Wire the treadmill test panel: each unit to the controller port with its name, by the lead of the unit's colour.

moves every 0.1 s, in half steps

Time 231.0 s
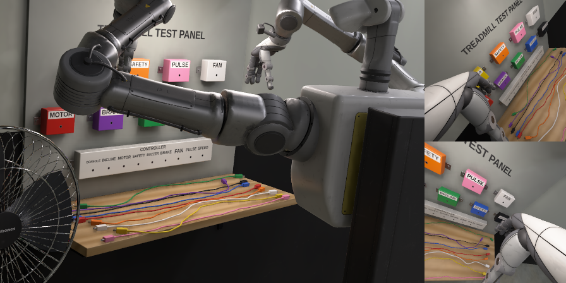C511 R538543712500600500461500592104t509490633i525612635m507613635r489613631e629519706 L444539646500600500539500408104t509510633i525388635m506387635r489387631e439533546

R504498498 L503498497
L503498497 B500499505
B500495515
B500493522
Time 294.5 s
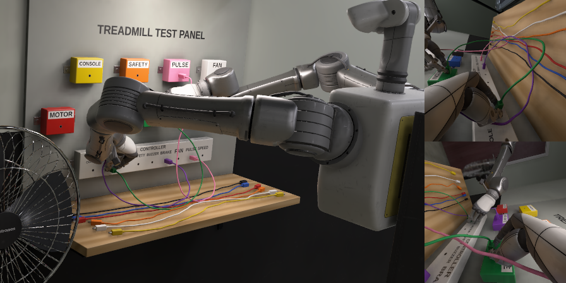C511 R465579722437570535437480425000t517540634i517563635m507548567r489546560e596530721 L435614692452572550428500431000t517462634i518440636m507451567r489454560e456547573

Rt503528488i505474488 Lt503470487
Rt503527488 Lt503470488
Rt503527488 Lt503470488
R499502504500500500500t503528488 Lt503470488
Rt503528488 L481504520t503470488
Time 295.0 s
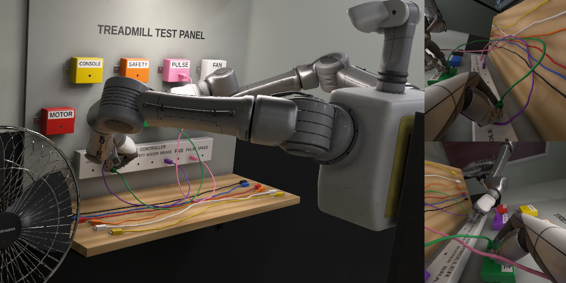C511 R465580722437570535437481425000t517540634i517563635m507548567r489546560e596530721 L435615692452572550428500430001t516462634i518440636m507451567r489454560e456547573

Rt503527488 Lt503470488
Rt503527488 Lt503470488
R499502504t503527488 Lt503470488
Rt503527488 Lt503470488
Rt503527488 Lt503470488
Rt503527488 Lt503470488
Rt503527488 Lt503470488
Rt501516494i502485494 L485504516t503472489i505527487m500500501r500500501
Rt500501500i500499500 L493500510t501484494i502515493m500499503r500501504
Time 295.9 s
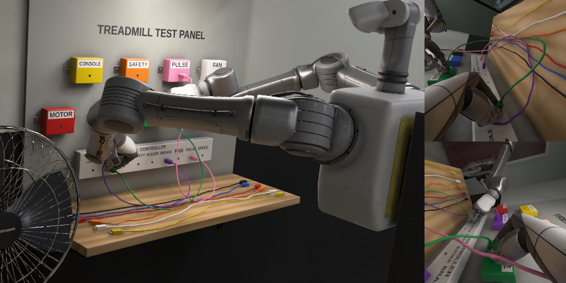C511 R465580722437570535437481425000t517540634i517564635m507548567r489546560e595531721 L435615692452572550428500430001t516462634i517440636m507451568r489454561e456547573

Rt500499500i500501500 L499498504t500499499i500499498m500503507r500500507
R502498504 L503496500t499505501i499492500m500502510r500502509
R504496501t500499500i500500499 L506494497t499506501i499491501r500502507
R508492497499500501500t500499500 L508492497t499506501i499493501m499500505
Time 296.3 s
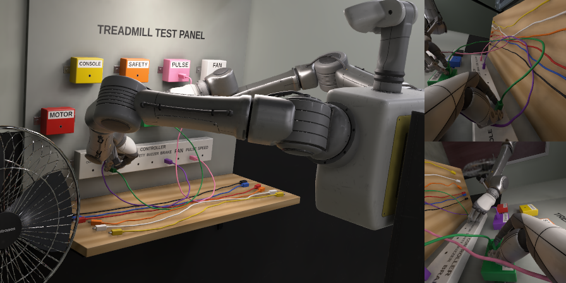C511 R465580722437570534437480425003t517539634i517566635m507548567r489546560e596530721 L435614692452572550428500431007t516466634i517432636m507453578r489456571e455546572

R515486492t499496500i500503500 L510488493t499505501i500498500
R526476486 L514482488
R542468473 L519476482t500500499
R560466457t500497500m500499505r500498504 L525472477t500498499
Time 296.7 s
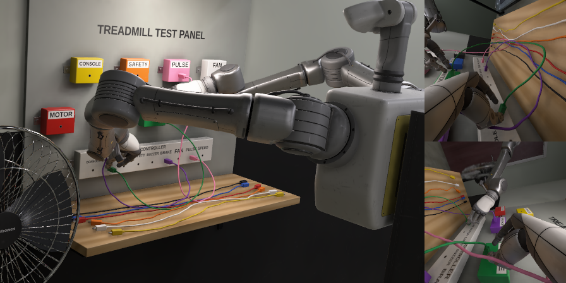C511 R471575718437570534437480425008t516535634i517569635m507548567r489546560e601526722 L437611690452572551428500431010t515469634i517431635m506453580r489456571e455543569

R576474440i500499500m500499506r500499506 L532470469
R587484428m500499507r500499507 L537468464
R594496421m500500503r500499506 L541468456
R597506421i499500500m500500502r500499505 L550468451
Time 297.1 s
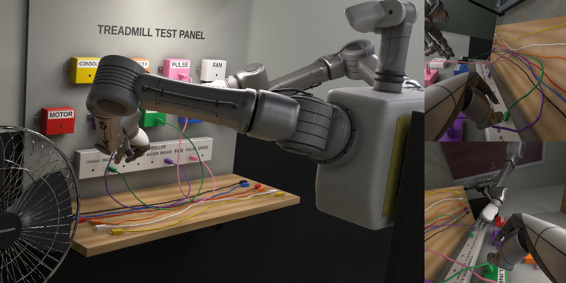C511 R489572703437569534437480425008t516533634i517568635m507547575r489544569e616519725 L445605681452571551428500431009t516468634i517431635m506453580r489456571e455535561

R603516435m500500502 L554468446500494500500
R609528460500502497500 L556470446500484500500
R610534488500512497500m499500502 L558472447500476500500
R597538514500528494500m499500502 L559476449499472499500
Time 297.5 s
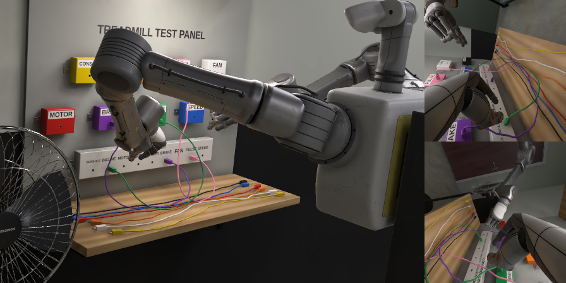C511 R511578697440570538432480429009t516533634i516569635m507547577r489544571e633519727 L456599670445571545437501422009t516468634i517431635m506453580r489456571e457522554

R580538532500542492500m500500502 L554478446499470499500
R565534539500548492500m500500502e520476494 L548480443500468500500
R556532542503548491500m500500503e505482494 L541484439499468501500e511472488
R552530544503550491500e494490497 L534490435499468501500e501502479
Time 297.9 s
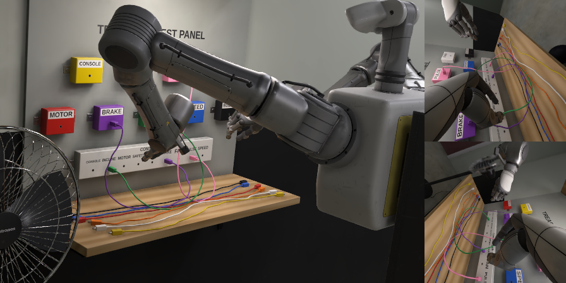C511 R525585706459572556412484455008t516533634i516569635m507546580r489544571e639516726 L466595657437571531457501410009t516468634i517431635m506453580r489456571e460511551

R549530544503550491500e486496500 L521500434499468501500e494524472
R548530543503550491500e477498501 L502514436500468500500e492530476
R548530543503550491500e475500501 L487526441500468500500
R547530544503550491500e469502501 L479536447500468500500
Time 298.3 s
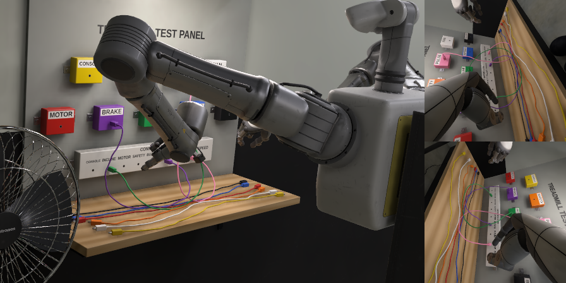C511 R537592715485574566401489489009t516533634i516569635m507547580r489544571e637516726 L465599644432571516479501402009t516468634i517431635m506453580r489456571e459516545

R545534543503550491500e462506502 L477546451499468501500e489540503
R546536541503550491500 L479554455500468503500e483560503
R546540541503550491500 L479562458500470503500e483560509
R549546541503550491500 L479566461500472500500e489552520
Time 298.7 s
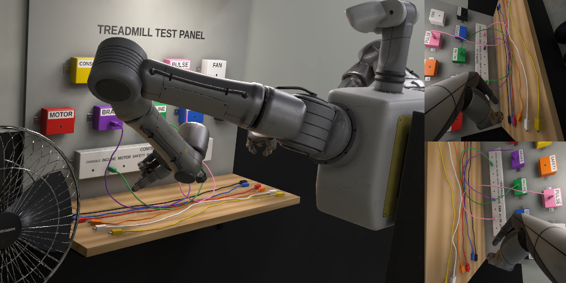C511 R546599723509573567402494520009t516533634i516569635m507547580r489544571e631518727 L461609635429571502499501400009t516468634i517431635m506453580r489456571e456526545

R548556540503550491500 L475564471500476500500
R549566538503550491500 L468560484500484500500
R544578541503540494500 L462552500499492501500
R532588547503522497500e483556509 L458538515
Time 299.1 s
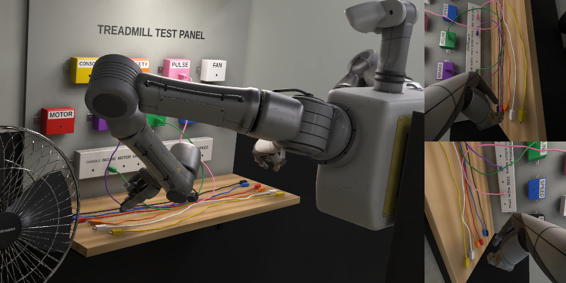C511 R557612732535571561414498551008t516533634i516569635m507547580r489544571e624527728 L453622631430571493511501401009t516468634i517431635m506453580r489456571e455534547

R513582556501508499500e489548506 L460524525501498501500
R486560561e486538503 L464512529
R466534559e480524501 L471506528
R460516548e479510499 L475502523
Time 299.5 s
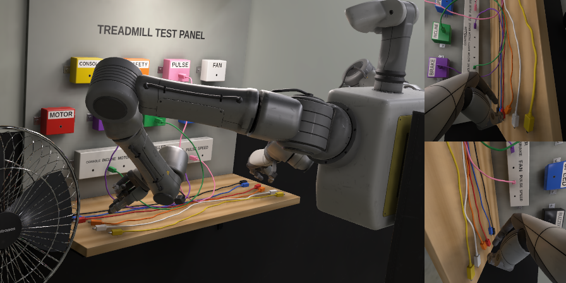C511 R555626744538571560416499554009t516533634i516569635m507547580r489544571e622534729 L445626637430571492512501401009t516468634i517431635m506453580r489456571e454536551

R468506533 L482500516
R482500516 L492500509
hold
hold
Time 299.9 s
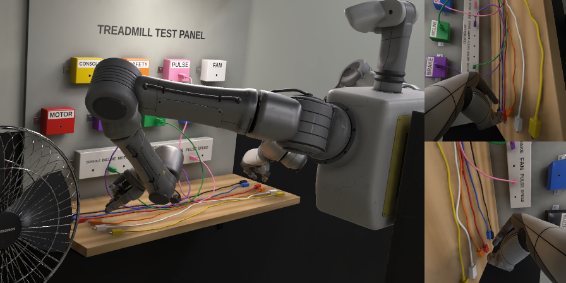C511 R551627749538571560416499554009t516533634i516569635m507547580r489544571e619535729 L443627639430571492512501401009t516468634i517431635m506453580r489456571e454537553

R503498500
hold
hold
hold
R507508507 L489506497500502500500
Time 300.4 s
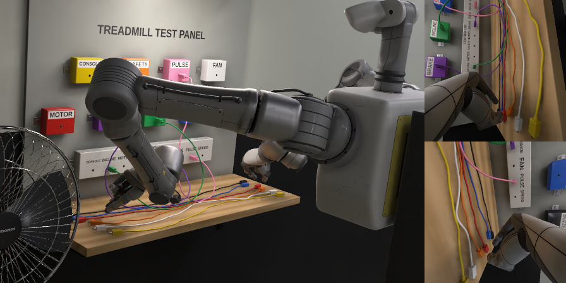C511 R551627749537571560416499554009t516533634i516569635m507547580r489544571e620535729 L443627639430571492512501401009t516468634i517431635m506453580r489456571e454537553

R515518517 L479516496
R518526519 L476524496500504500500e499512499
R515528519500500500500 L477528498e499516504
R512528514 L483528498e499520507
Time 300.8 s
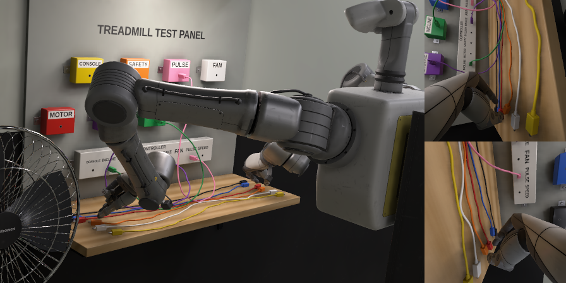C511 R553632753538571560416499554009t516533634i516569635m507547580r489544571e622538729 L437632639429570494510501400009t516468634i517431635m506453580r489456571e454539552

R509526508i500499500 L491526497i500501500e499520510
R506520503t501503500i501496500 L496520499t501497500i500504500
R504516501i501495500 L497516497i500504500
R503508500i500495500 Lt500497500i500505500
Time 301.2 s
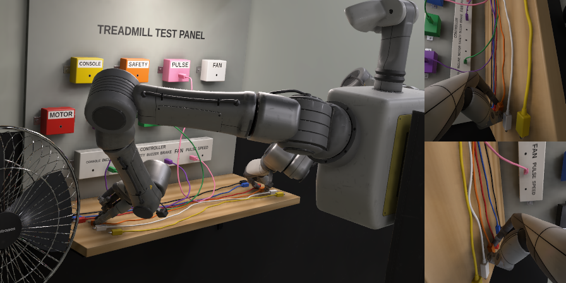C511 R554637754538571560416499554005t516535634i517566635m507547580r489544571e621541729 L436637639429570494510501400005t516465634i517434635m506453580r489456571e454542553

Rt500503501i500495500 Lt500497500i500505500
Ri500495500 Li500505500
R503498500t500504500i500499499 Lt500501500i500501499
R501494499t501509497i502489496m500500498r500500499 L503494500t501490497i502511496m500500499r500500499
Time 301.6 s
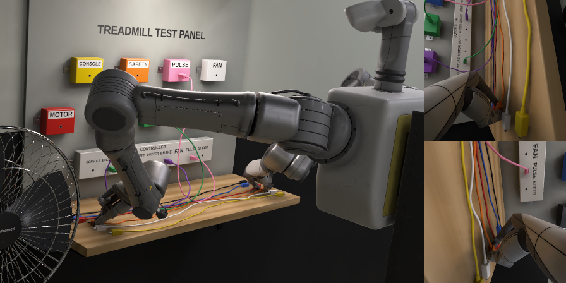C511 R554637754537571560416499554002t516537635i517563636m507547581r489544571e621542730 L436637639429571494510501400003t516465634i517438636m506453580r489456571e454542553

R501488499t502519492i504479491m500500496r500500497 L504488501t502478492i504520491m501500497r500500497
R500478494t501517493i503482493 L507478501t503471488i505526487
R498468490t501512496i502487496m500500497r500500497 L511468503t503472488m500500496r500500497
R495462487t501512496m500500497r500500497e494474497 L516462504t503473489m500500497r500500497
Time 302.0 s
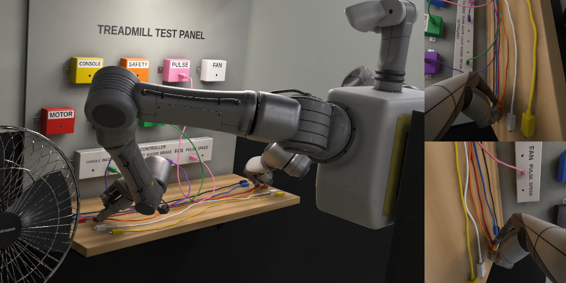C511 R554633753537571560416499554000t516538634i517562635m507547577r489544568e622539730 L437633639429571494510501400000t516462633i518440635m507453577r489456568e454540552

R494462486t501512496m500500497r500500497 L516462504t503473489i504526488m500500497r500500497
R495474490t501512496i502487495m500500497r500501497 L510474501t503473489m500500497r500499497
Rt501513496m500500497r500501497 Lt503473489m500500497r500499497e500488508
Rt501513496m500500497r500501497 Lt503473488m500500497r500499497
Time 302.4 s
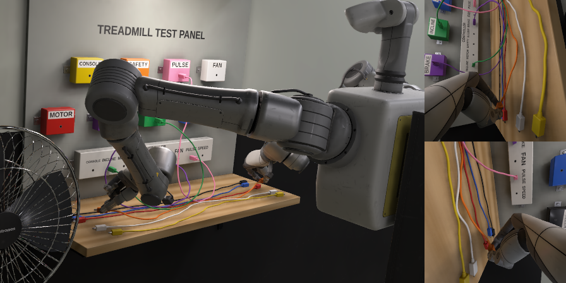C511 R553628751537571560416499554001t516537634i518561635m507547573r489545564e622535729 L439628640429571494510501400000t516462633i518440635m507453572r489455564e454537552

L501498501t503473488m500500497r500499497
Rt501513496m500500497r500501498 Lt503473489m500500497
R501496499 Lt503474489m500499498r500499498
Lt503474489m500499498r500499499
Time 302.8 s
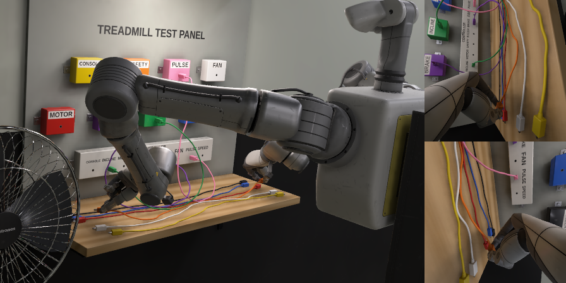C511 R553628751537571560416499554001t516537634i518561635m507547569r489546561e622535729 L439628640429571494510501400000t517462633i518439635m507453569r489454561e454536552

R500496497t502513496m500501498r500501499 Lt503474489m500499499
Lt503474489
Lt503474489
Lt503474489
Lt503474489
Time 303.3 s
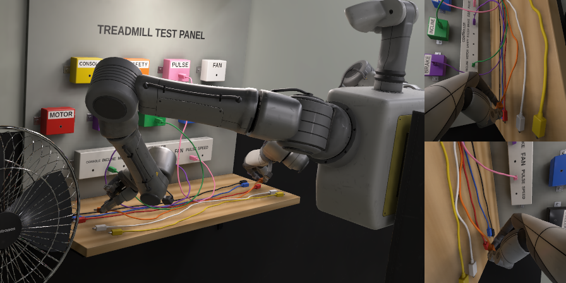C511 R553628751537571560416499554001t516537634i518561635m507548567r489547560e621535729 L439628640429571494510501400000t517462633i518439635m507452568r489454560e454536552

R500486492500496500500 L507486498500502500500t503474489
R492468476500490500500 L513462498501506499500t503473489
R485444458500484500500 L521434498504512498500t503473489
R479426441500476500500e504452493 L528412496507518498500t503474489
